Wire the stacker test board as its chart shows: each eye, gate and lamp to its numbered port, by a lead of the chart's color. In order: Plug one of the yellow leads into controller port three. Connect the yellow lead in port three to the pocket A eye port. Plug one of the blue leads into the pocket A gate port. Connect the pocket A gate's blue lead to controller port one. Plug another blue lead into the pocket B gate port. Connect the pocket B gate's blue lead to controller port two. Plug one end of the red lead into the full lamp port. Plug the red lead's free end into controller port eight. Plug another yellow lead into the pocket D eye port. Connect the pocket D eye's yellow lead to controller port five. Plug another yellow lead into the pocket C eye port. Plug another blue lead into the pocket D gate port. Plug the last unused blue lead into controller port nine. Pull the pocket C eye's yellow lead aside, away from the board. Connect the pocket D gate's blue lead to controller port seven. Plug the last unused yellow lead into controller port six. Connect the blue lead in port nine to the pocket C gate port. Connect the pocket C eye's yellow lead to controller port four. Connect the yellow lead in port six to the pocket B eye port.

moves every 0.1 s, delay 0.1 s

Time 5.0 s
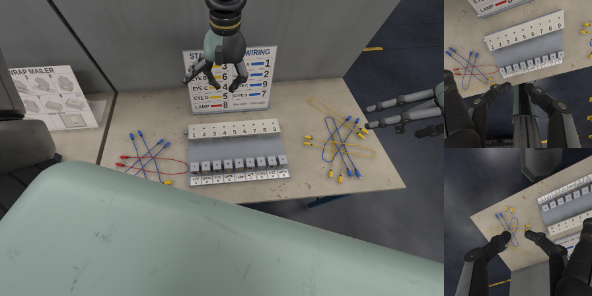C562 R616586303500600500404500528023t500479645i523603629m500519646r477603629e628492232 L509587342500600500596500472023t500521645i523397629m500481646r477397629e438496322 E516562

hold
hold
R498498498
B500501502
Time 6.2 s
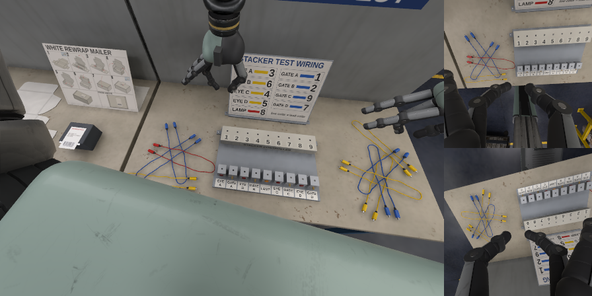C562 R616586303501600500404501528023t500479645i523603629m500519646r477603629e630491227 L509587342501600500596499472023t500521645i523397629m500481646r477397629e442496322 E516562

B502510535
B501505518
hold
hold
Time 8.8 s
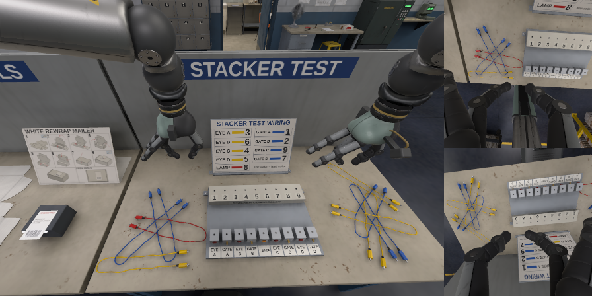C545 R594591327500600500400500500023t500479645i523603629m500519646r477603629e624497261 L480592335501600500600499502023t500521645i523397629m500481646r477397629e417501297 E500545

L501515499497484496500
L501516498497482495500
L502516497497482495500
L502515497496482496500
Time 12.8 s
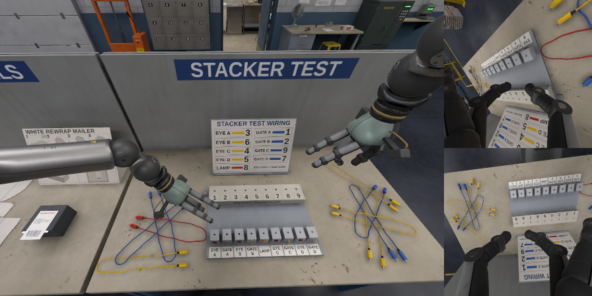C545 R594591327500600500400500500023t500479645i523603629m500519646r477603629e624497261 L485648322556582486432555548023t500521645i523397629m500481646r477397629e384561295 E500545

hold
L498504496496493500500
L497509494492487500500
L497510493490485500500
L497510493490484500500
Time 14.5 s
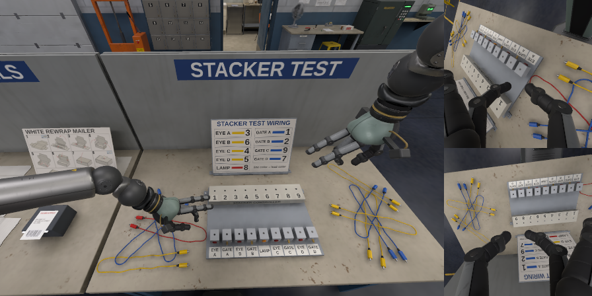C545 R594591327500600500400500500023t500479645i523603629m500519646r477603629e624497261 L479656312564577494431554452023t500521645i523397629m500481646r477397629e374569280 E500545

L494501491489484500500
L494503491490485501500
L493505491490485501500
L493508490489485500500
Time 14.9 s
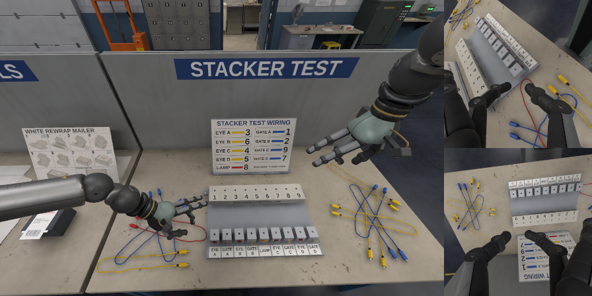C545 R594591327500600500400500500023t500479645i523603629m500519646r477603629e624497261 L476657310564577497443545431023t500521645i523397629m500481646r477397629e372569276 E500545

L493511490489485500500
L493512491490485501500
L492515490490484501500
L492516489490484501500
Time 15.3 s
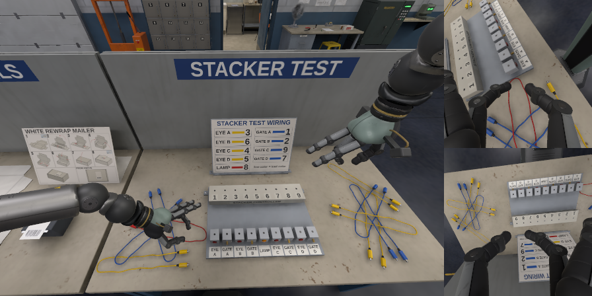C545 R594591327500600500400500500023t500479645i523603629m500519646r477603629e624497261 L473662306564577499461532414023t500521645i523397629m500481646r477397629e370571271 E500545

L492517489490485501500
L492518489490485500500
L492519490489484500500
L492519490490484501500e500504497
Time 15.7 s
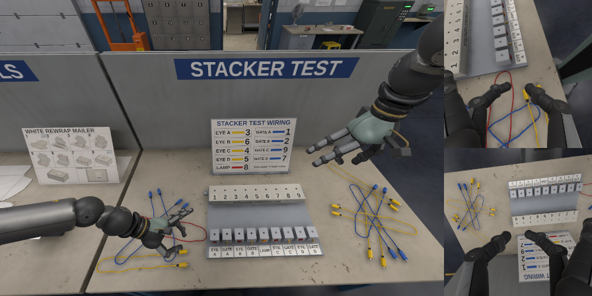C545 R594591327500600500400500500023t500479645i523603629m500519646r477603629e624497261 L470669302563577502483517403023t500521645i523397629m500481646r477397629e368573267 E500545

L492522490491485501500
L492525490491487501500
L493525491493489500500
L495520493495492500500
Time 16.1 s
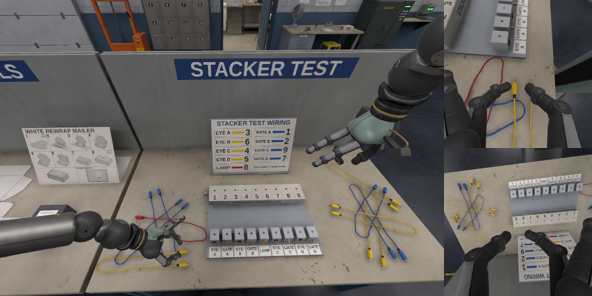C545 R594591327500600500400500500023t500479645i523603629m500519646r477603629e624497261 L466680298562578504505501400023t500521645i523397629m500481646r477397629e369576266 E500545

L497512496
hold
hold
hold
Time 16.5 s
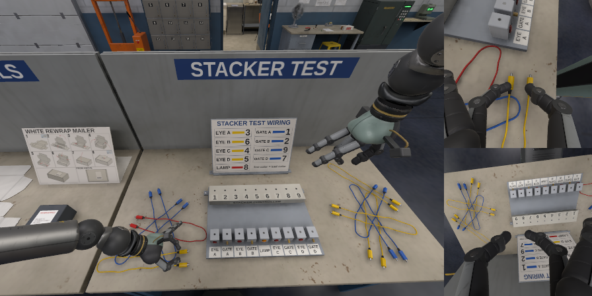C545 R594591327500600500400500500023t500479645i523603629m500519646r477603629e624497261 L465686297562579505512497401023t500521645i523397629m500481646r477397629e369579265 E500545

hold
hold
hold
L501499499
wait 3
L501506505500501500500
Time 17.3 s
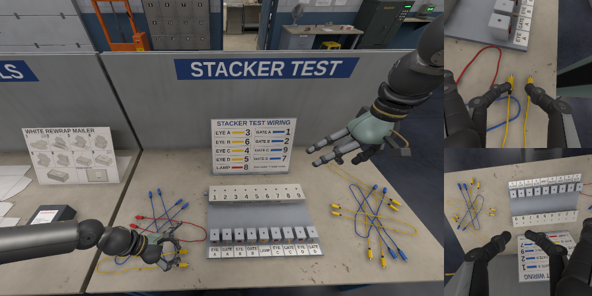C545 R594591327500600500400500500023t500479645i523603629m500519646r477603629e624497261 L465685297562579505512497401023t500521645i523397629m500481646r477397629e369579265 E500545

L501513511
L500515509500501500500
L500514504
L500512501
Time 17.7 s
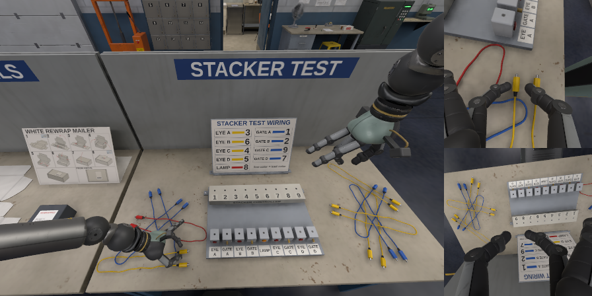C545 R594591327500600500400500500023t500479645i523603629m500519646r477603629e624497261 L465691300562579504510497401023t500521645i523397629m500481646r477397629e372583269 E500545

L500510499
L500506498
L500502498
L500500499
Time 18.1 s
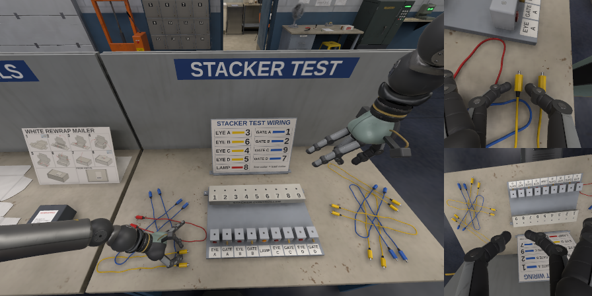C545 R594591327500600500400500500023t500479645i523603629m500519646r477603629e624497261 L465695301562579504511497401023t500521645i523397629m500481646r477397629e373584270 E500545

hold
hold
L500499499500501500500t500499500m500501500
Lt500496500m500505500
L500500499500500500500
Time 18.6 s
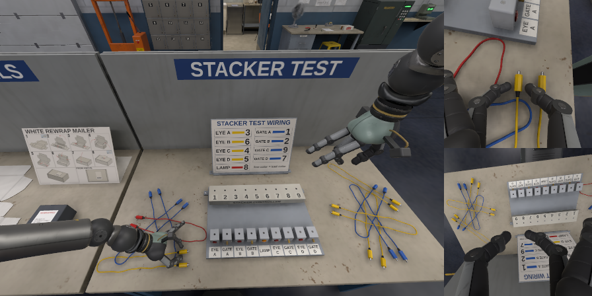C545 R594591327500600500400500500023t500479645i523603629m500519646r477603629e624497261 L465695301562579504510497401022t500521645i523397629m500481646r477397629e373584270 E500545

Lt500496500m500505500
Lt500496500m500505500
Lt500496500m500505500
L500499499t500496500m500505500
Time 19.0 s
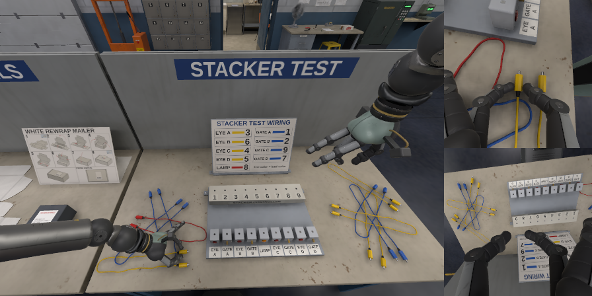C545 R594591327500600500400500500023t500479645i523603629m500519646r477603629e624497261 L465695301562579504510497401012t500516645i523397629m500487647r477397629e373584270 E500545

Lt500498499m500504498
Lt500492497i500504503m500514494r500504503
Lt500486494i500506505m500522488r500506505
Lt500484493i500506505m500524487r500506505
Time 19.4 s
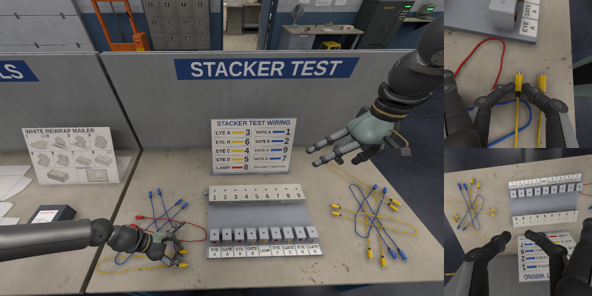C545 R594591327500600500400500500023t500479645i523603629m500519646r477603629e624497261 L465695301562579504510497401009t500515645i523399631m500489646r477398630e373584270 E500545

Lt500484493i500506505m500524488r500506505
Li500506505r500506505
Li500507505r500506505
Li500507505r500506505
